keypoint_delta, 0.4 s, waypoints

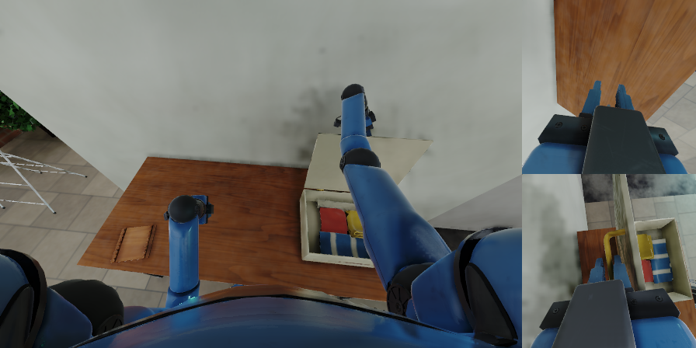R 473 525 587, 58 80 -19, -9 -17 -98, 20. L -214 641 297, -2 91 40, 4 41 -91, 30. Base. Camera 948, 0 80 60, 100 0 0

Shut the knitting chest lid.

R501499499498500494500502507 L500500500 B500500500
